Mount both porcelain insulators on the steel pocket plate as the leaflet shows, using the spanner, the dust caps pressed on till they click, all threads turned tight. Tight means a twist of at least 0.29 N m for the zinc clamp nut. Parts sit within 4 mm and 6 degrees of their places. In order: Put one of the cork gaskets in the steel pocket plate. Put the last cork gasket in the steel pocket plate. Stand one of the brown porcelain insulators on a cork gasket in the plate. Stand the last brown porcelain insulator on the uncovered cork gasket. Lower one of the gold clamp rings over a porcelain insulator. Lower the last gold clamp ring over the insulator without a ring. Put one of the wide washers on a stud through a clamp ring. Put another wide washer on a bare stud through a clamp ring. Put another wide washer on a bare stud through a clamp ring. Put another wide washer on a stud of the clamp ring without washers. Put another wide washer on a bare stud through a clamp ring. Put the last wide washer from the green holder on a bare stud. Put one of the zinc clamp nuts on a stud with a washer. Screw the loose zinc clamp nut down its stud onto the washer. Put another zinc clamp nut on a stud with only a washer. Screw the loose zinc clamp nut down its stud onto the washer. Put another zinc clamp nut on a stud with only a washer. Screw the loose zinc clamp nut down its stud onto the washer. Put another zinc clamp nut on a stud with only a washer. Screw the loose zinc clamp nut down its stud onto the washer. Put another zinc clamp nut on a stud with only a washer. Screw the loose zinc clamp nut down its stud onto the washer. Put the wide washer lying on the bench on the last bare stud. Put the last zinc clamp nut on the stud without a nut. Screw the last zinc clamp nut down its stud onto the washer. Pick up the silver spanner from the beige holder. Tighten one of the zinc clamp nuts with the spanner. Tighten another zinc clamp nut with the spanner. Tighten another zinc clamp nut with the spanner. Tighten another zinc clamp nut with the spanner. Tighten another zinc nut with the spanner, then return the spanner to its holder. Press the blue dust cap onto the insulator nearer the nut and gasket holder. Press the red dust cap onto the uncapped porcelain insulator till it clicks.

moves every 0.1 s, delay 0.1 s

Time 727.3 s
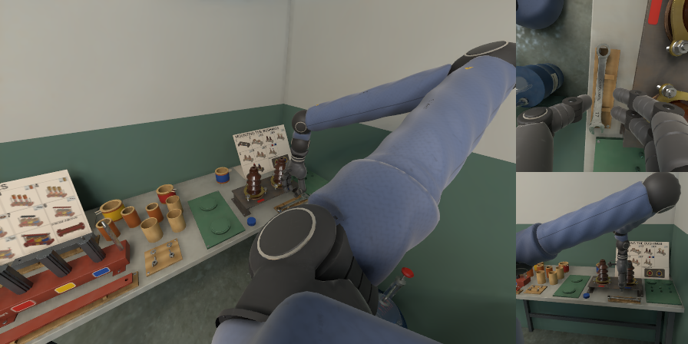C533 R537639417499600501433498575044t500466677i515532678m485532678e620506360 E432532

R449500473499467499500e478511532
R447500472499466500500i500502500
R448502471499466500500
R448506471500466500500
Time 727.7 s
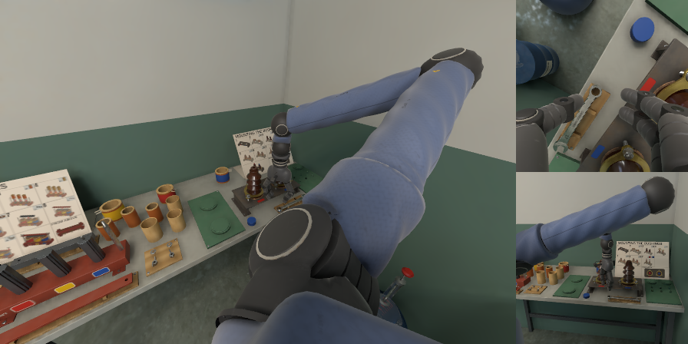C533 R515639404500600500405500531054t500461676i515537678m485537678e610510374 E432532

R450512472500466500500e470526540
R454516475499468500500e468531540
R464514479499475500500e472527532
R478509486500484501500e484518517
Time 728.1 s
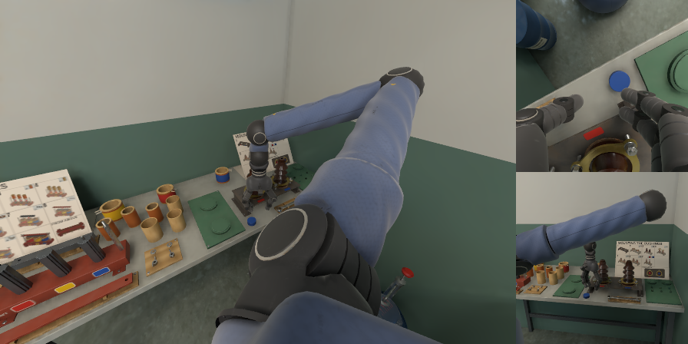C533 R497645394501600500401501488054t500461676i515537678m485538678e596522391 E432532

R490503493500492501500
R498500497
R500499498
hold
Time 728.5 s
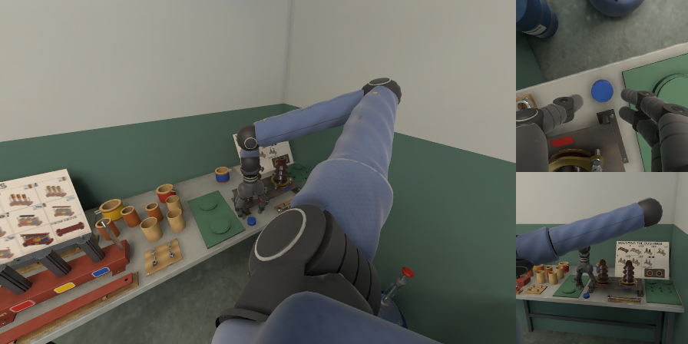C533 R493647392500600500403500477054t500461676i515537678m485538678e594525393 E432532

hold
hold
R501498499
hold
hold
